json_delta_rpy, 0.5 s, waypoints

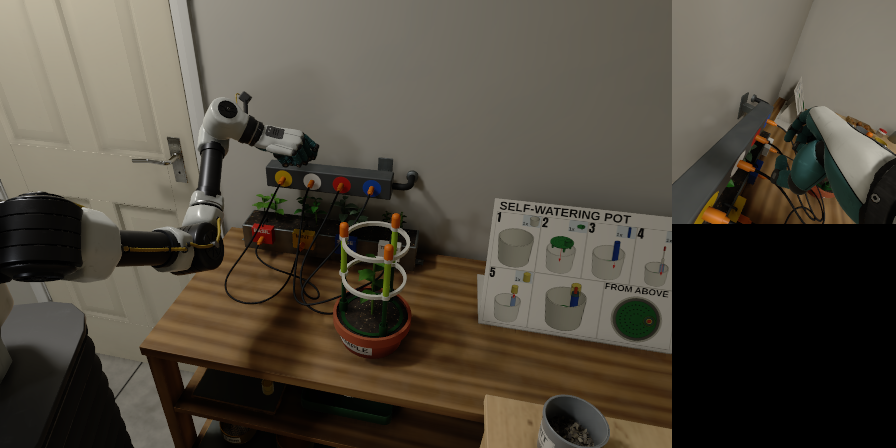R 504 -575 316, 21 -41 -89, -33 -88 33, 12, tips 17 28 107, 17 66 108, 7 43 74, -10 40 66, -21 39 60. Base. Camera -556 -493 823, 83 -13 -54, -15 -99 0

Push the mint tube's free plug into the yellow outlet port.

{"arm": {"position": {"x": -20.2, "y": 31.7, "z": 7.0}, "rotation": {"roll": 0.1, "pitch": 0.0, "yaw": 11.5}, "grip": 0.41, "thumb": {"thumb_x": -3.0, "thumb_y": -19.0, "thumb_z": 9.0}, "index": {"index_x": -2.0, "index_y": 18.0, "index_z": 9.0}, "middle": {"middle_x": 0.0, "middle_y": 0.1, "middle_z": 0.2}, "ring": {"ring_x": 0.0, "ring_y": -0.1, "ring_z": -0.2}, "little": {"little_x": 0.3, "little_y": 0.1, "little_z": 0.1}}, "base": {"forward": -0.1, "left": 0.1, "turn_left": 0.0}}
